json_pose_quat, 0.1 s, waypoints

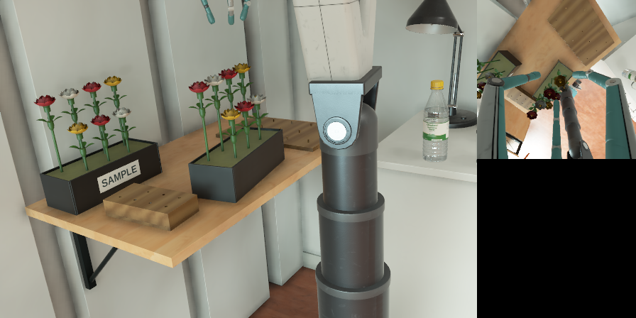R 392 -342 377, 0 0 -100, -100 -9 0, 76, tips 0 -44 200, 39 22 200, -38 22 200. Base. Camera -235 845 498, 45 -82 -35, -89 -44 -10
{"arm": {"position": [0.392, -0.342, 0.377], "rotation": [0.001, -0.738, 0.675, 0.001], "gripper": 0.076, "thumb": [0.000, -0.044, 0.200], "index": [0.039, 0.022, 0.200], "middle": [-0.038, 0.022, 0.200]}, "base": [0.000, 0.000, 0.000]}

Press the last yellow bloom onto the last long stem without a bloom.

{"done": true}
